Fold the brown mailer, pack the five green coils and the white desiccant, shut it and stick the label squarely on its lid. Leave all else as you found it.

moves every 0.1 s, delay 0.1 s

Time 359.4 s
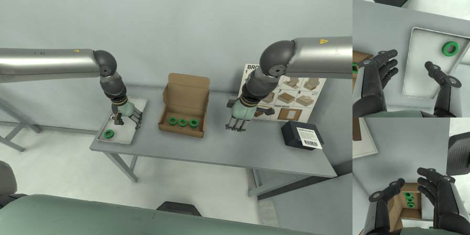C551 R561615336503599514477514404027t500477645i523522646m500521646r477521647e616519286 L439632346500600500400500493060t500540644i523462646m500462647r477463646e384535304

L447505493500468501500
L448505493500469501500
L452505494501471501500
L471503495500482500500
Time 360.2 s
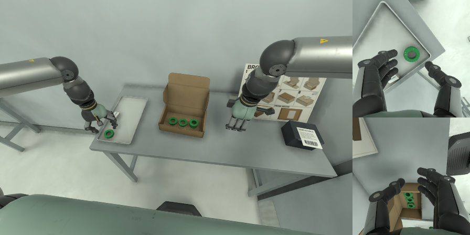C551 R561615336503599514477514404027t500477645i523522646m500521646r477521647e616519286 L413635344500600500417500444060t500540644i523462646m500462647r477463646e370541289

L500499498
L499505499
L499516501
L499522501
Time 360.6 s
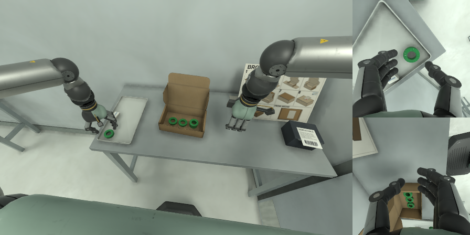C551 R561615336503599514477514404027t500477645i523522646m500521646r477521647e616519287 L413638344500600500417500444060t500540644i523462646m500462647r477463646e370542290

L499520500e505504507
L500517499
L500516499
L500512498
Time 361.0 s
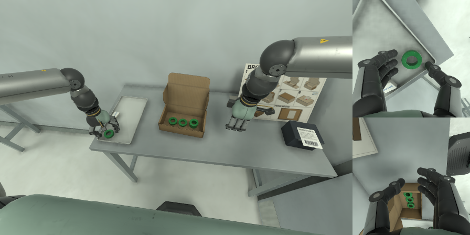C551 R561615336503599514477514404027t500477645i523522646m500521646r477521647e616518286 L413647344500600500417500444060t500540644i523462646m500462647r477463646e371544292

L501505499
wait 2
Lt500498500i500501500m500501500r500501500
Lt500495500i500505500m500505500r500505500
Lt500491500i500508500m500508500r500508500
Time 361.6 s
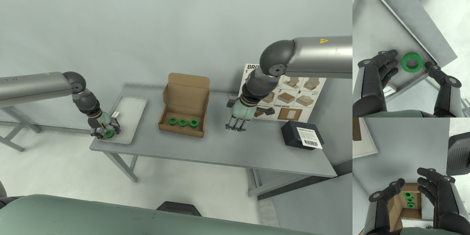C551 R561615336503599514477514404027t500477645i523522646m500521646r477521647e616519287 L413648345501600500417501444058t500539644i523463646m500463646r477463646e371545292

Lt500489500i500511500m500511500r500511500
L499500498t500498500i500500501m500500501r500500501
Lt500495499i500501500m500502500r500501500
Lt500489498i500503499m500506499r500503499
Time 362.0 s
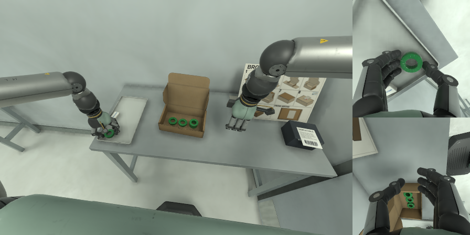C551 R561615336503599514477514404027t500477645i523522646m500521646r477521647e616519287 L413648345501600500417501444047t500533645i523470647m500468647r477470647e371545292

Lt500482495i500509498m500511498r500509498
Li500508498r500508498
Lt500483495i500508498m500515497r500508498
Lt500483496i500507499m500518497
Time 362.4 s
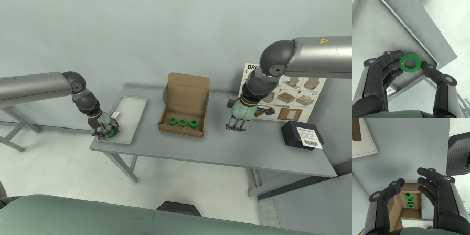C551 R561615336503599514477514404027t500477645i523522646m500521646r477521647e616519287 L413648345501600500417501444044t500529644i523474645m500467646r477477645e371545292

Lr500505500
L500498498i500507499r500504500
L500486498
L502473499500501501500
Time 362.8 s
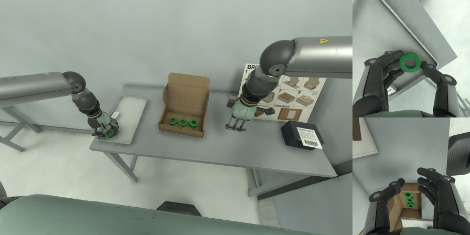C551 R561615336503599514477514404027t500477645i523522646m500521646r477521647e616519286 L413647344500600500417500444043t500528644i523475646m500467647r477478645e371544291

L514466501500508500500
L526467502500517500500
L537473503500525500500e519482521
L543480504499530500500
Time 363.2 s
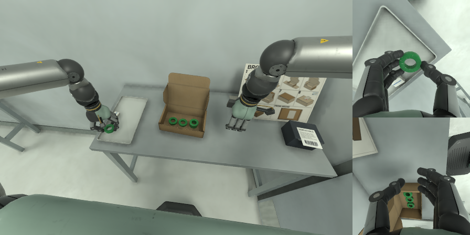C551 R561615336503599514477514404027t500477645i523522646m500521646r477521647e616518287 L420634345500600501409501460043t500529644i523475646m500467647r477478645e375538295

L546484503499532501500
L546487501500531500500e529483525
L545488500500531500500e531478523
L544489501500531500500e534481523
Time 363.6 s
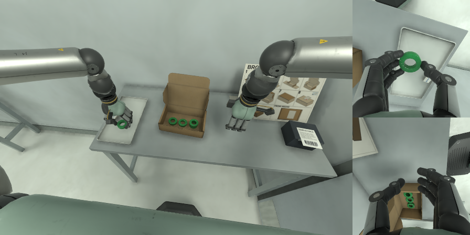C551 R561615336503599514477514404027t500477645i523522646m500521646r477521647e616518286 L440628346500600500400500507043t500529644i523475646m500467647r477478645e387530306

L545491502500532499500e535487522
L545492502500532499500
L545493503500532500500
L545495504500531500500
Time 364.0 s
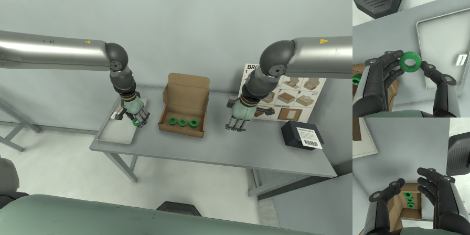C551 R561615336503599514477514404027t500477645i523522646m500521646r477521647e615519286 L460625347500600500415500553043t500529644i523475646m500467647r477478645e402525315

L546497505500531499500
L546497507500531499500e544494515
L546498509500532500500e548493513
L545499511500531500500e547500512
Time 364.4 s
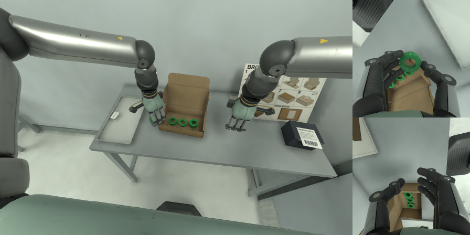C551 R561615336503599514477514404027t500477645i523522646m500521646r477521647e615519286 L480624350500600500450500587043t500529644i523475646m500467647r477478645e421522321

L547501513500531500500e548504510
L547502515501531499500
L548503518501532499500
L544503519501530500500
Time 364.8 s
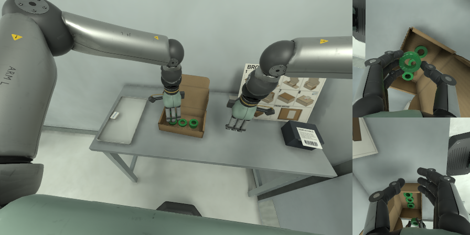C551 R560615336503599514477514404027t500477645i523522646m500521646r477521647e615518286 L501625357500600500496500600043t500529644i523475646m500467647r477478645e443524324

L527502512501518500500
hold
L498498500
L497498499500500499500
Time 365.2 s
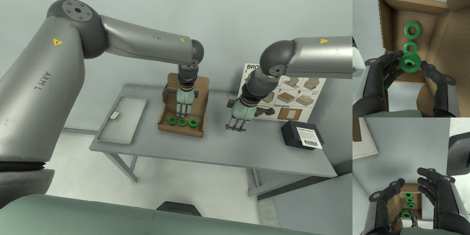C551 R560615336503599514477514404027t500477645i523522646m500521646r477521647e615518286 L511626361500600500519500598043t500529644i523475646m500467647r477478645e451525324

hold
hold
L500516499
L499532499
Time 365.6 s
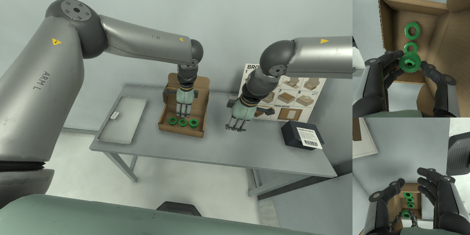C551 R560615336503599514477514404027t500477645i523522646m500521646r477521647e615518286 L511626362500600500519500598043t500529644i523475646m500467647r477478645e452527325

L498536499
L499531499
L499524498
L499516498501501500500
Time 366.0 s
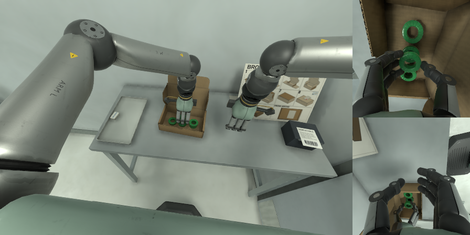C552 R560615336503599514477514404027t500477645i523522646m500521646r477521647e615518286 L511642361500600500519500598043t500529644i523475646m500467647r477478645e454536326

L499507499
L499501499
Li500506499m500519495
hold
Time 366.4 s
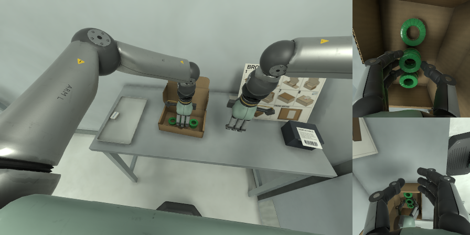C551 R560615336503599514477514404027t500477645i523522646m500521646r477521647e615519286 L511645362500600500519500598043t500528644i523475646m500467647r477478645e454537327

Lt500487497i500504499m500514497r500503499
Lt500496499i500501500m500505500r500501500
Lt500500499i500499500m500499500r500499500
Lt500501500
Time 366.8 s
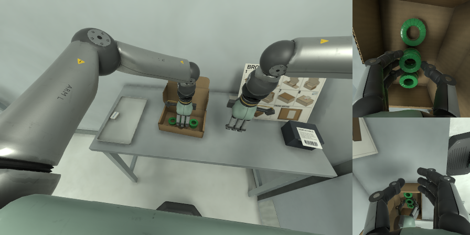C551 R560615336503599514477514404027t500477645i523522646m500521646r477521647e615519286 L511645361500600500519500598046t500530645i523474646m500466647r477478645e454537327

Li500499500m500499500r500499500
Lt500501500i500499500m500499500r500498500
Lt500502500i500497500m500497500r500496500
Lt500507500i500490500m500493500r500489501
Lt500510500i500487500m500491500r500486501
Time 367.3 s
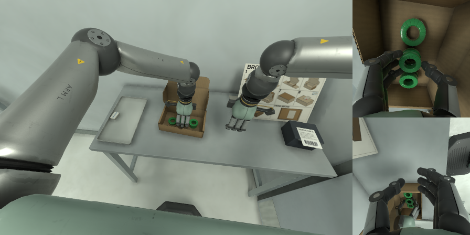C551 R560615336503599514477514404027t500477645i523522646m500521646r477521647e615518286 L511645361500600500519500598052t500533645i523471646m500463647r477473646e454537327

Lt500510500i500488500m500492499r500486500
Lm500496499r500491500
Lm500500499
L499496499m500502500
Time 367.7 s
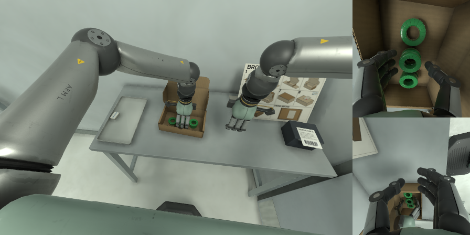C551 R560615336503599514477514404027t500477645i523522646m500521646r477521647e615519286 L511645361500600500519500598067t500542645i523460646m500457646r477460646e454537327

L499477499e501484497
L496458497
L479459489500498500500m500501500
L460471482499497500500
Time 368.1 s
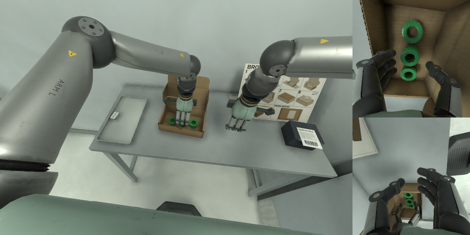C552 R560615336503599514477514404027t500477645i523522646m500521646r477521647e615518286 L509633360500600501519499598066t500542645i523459646m500458646r477460646e448527325

L442486479499496500500
L433496478499496500500
L428500481499497500500e437495487
L427501487500497500500e440496482
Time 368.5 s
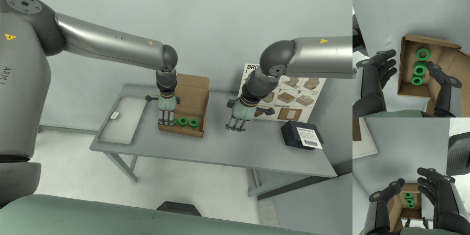C551 R561615336503599514477514404027t500477645i523522646m500521646r477521647e615518286 L484628352500600500513500599066t500542645i523459646m500459646r477460646e420522321

L428501496500497500500e441506480
L429502504499498501500e447515480
L428504513499498501500e457514480
L430506521500498501500e465515482
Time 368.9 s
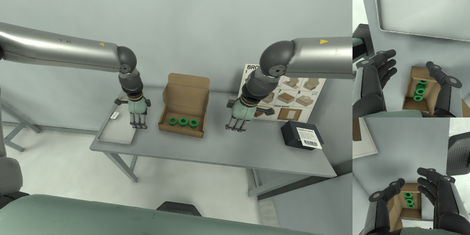C551 R561615336503599514477514404027t500477645i523522646m500521646r477521647e616519287 L453629352500600500510500600066t500542645i523459646m500459646r477460646e396526311

L434507528500498500500e476516488
L438508533500498500500e488514495
L442509538500498501500e499513503
L447509538500498501500e506516509
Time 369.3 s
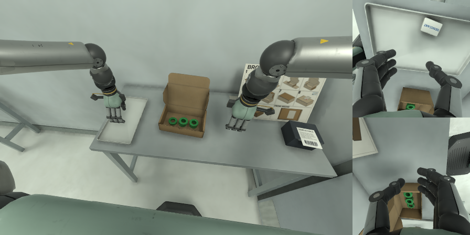C551 R561615336503599514477514404027t500477645i523522646m500521646r477521647e616518286 L424633366501600500507500600066t500542645i523459646m500459646r477460646e389532308

L468505524e506513508
L491501507
hold
L502498497501500501500
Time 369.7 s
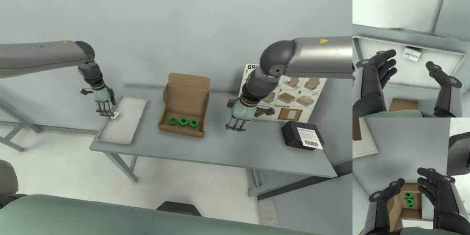C552 R561615336503599514477514404027t500477645i523522646m500521646r477521647e616518286 L412635374500600499505501600066t500542645i523459646m500459646r477460646e390535309

hold
hold
hold
hold
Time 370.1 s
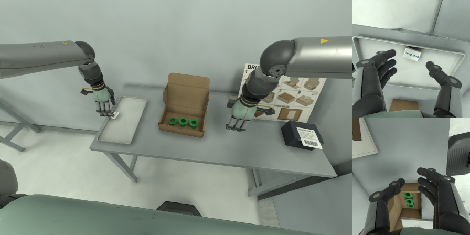C551 R561615336503599514477514404027t500477645i523522646m500521646r477521647e616519286 L412635374500600500505500600066t500542645i523459646m500459646r477460646e389535309

L502499499
hold
hold
L501499499
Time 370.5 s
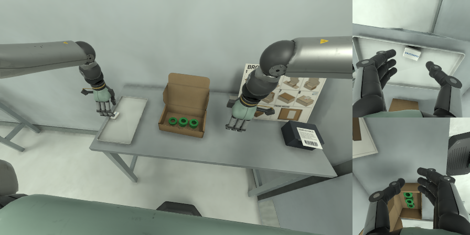C551 R561615336503599514477514404027t500477645i523522646m500521646r477521647e616519286 L413635374500600500505500600066t500542645i523459646m500459646r477460646e389535309

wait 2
L503511498
L505522497
L503523498
L502518498e502516504
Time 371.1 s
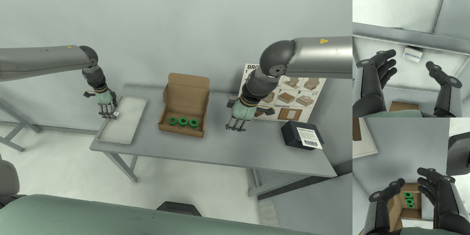C551 R561615336503599514477514404027t500477645i523522646m500521646r477521647e616519286 L414641374500600500505500600066t500542645i523459646m500459646r477460646e390539310

L501516498e501517503
L500514498
L500507499
hold
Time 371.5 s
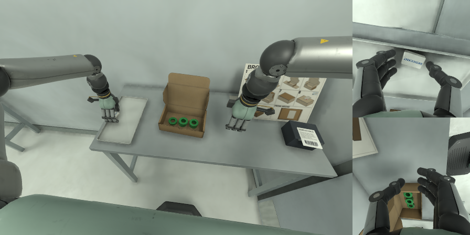C551 R561615336503599514477514404027t500477645i523522646m500521646r477521647e616518286 L414648374500600500505500600066t500542645i523459646m500459646r477460646e390544311

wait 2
Lt500496500i500504500m500504500r500504500
Lt500493500i500507500m500507500r500507500
Lt500490500i500510500m500510500r500510500
Lt500488500i500512500m500511500r500512500
